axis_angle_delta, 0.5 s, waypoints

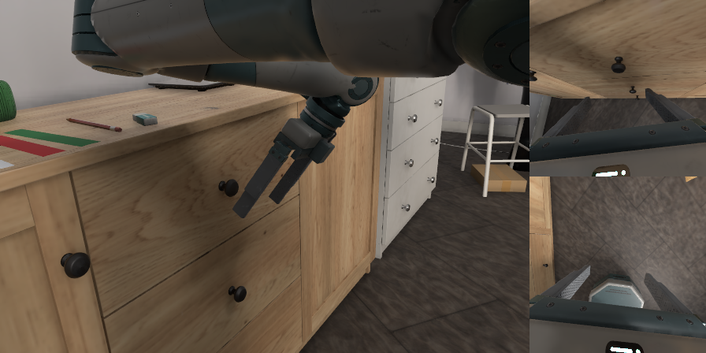R 587 66 235, 0 0 -100, 0 -100 0, 128. L 328 642 73, -28 51 -81, 96 17 -22, 128. Camera -197 236 355, 75 57 -33, 59 -81 -5

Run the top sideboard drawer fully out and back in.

right position: 0.0 0.0 0.0; rotation: 0.78 -0.59 0.20 0.1
left position: 0.2 1.4 0.5; rotation: 0.25 0.53 -0.81 13.6
